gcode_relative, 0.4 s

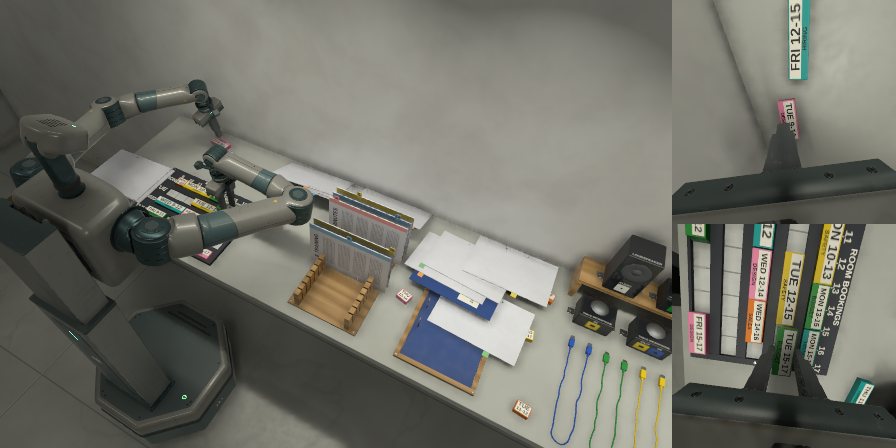R 462 -133 76, 0 1 -100, 100 1 0, 35. L 798 180 66, 21 0 -98, -97 14 -21, 0. Base. Camera -354 -1024 1387, 56 29 -77, 48 -88 2

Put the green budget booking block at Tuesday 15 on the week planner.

T1 G91 G1 X-1.1 Y-0.7 Z-13.6 A0.0 B0.0 C0.0 S24.9
